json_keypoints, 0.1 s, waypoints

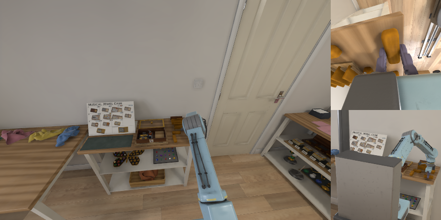R 699 -126 832, 1 0 -100, -100 0 -1, 27. Base. Camera 29 176 1535, 85 -8 -52, -10 -100 0
{"arm": {"points": [697.6, -125.4, 952.1, 722.2, -125.5, 832.3, 675.1, -125.6, 831.9]}, "base": [0.0, 0.0, 0.000]}

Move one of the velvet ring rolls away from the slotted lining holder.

{"arm": {"points": [697.6, -125.9, 944.3, 717.6, -125.9, 824.5, 679.6, -126.3, 824.2]}, "base": [-0.1, 0.6, 0.000]}
